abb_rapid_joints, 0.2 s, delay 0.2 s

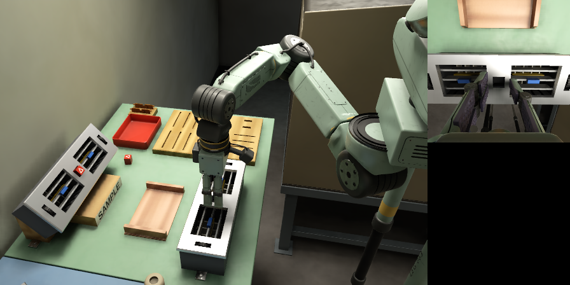R joints 60 108 -70 128 116 -94 72, 565 56 79, 0 0 -100, 0 -100 0, 39. Torso joints 584. Base. Camera 428 666 706, 18 -78 -61, -98 -21 -2
MoveAbsJ [59.9,108.1,-70.1,128.0,116.4,-93.5,71.9], vmax, fine, tool0;
g_MoveTo 39.2;
Set_torso [584.4];
Set_base [0.0,0.0,0.0];

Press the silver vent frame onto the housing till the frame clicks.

g_MoveTo 24.3;
Set_base [-0.1,0.0,0.0];
